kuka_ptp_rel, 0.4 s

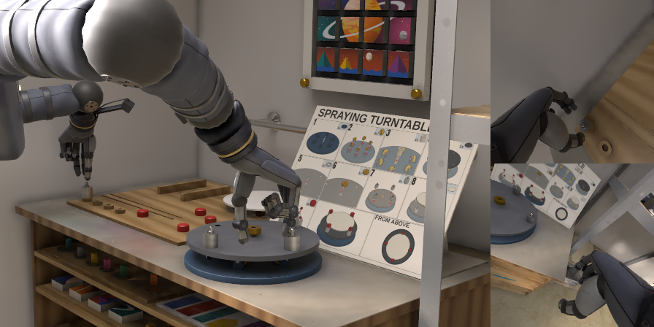R joints 98 70 -117 132 -138 56 -110, 451 -239 152, 0 0 -100, 99 17 0, 36, tips 15 12 124, 15 81 125, 6 44 74, -10 40 66, -21 39 59. L joints -24 52 29 105 20 -97 86, 318 639 79, 0 -1 -100, 9 -100 0, 44, tips 15 -17 125, 24 -76 126, 6 -77 125, -10 -41 66, -21 -39 60. Torso joints 709. Base. Camera 46 -1277 461, 33 93 -18, 94 -34 1

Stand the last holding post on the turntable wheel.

R: PTP_REL {A1 0.02, A2 -0.04, A3 0.02, A4 0.07, A5 -0.02, A6 0.10, A7 0.07}
R: GRIP(36.0)
L: PTP_REL {A1 0.06, A2 -0.12, A3 -0.21, A4 -0.10, A5 -0.13, A6 0.16, A7 0.09}
L: GRIP(44.2)
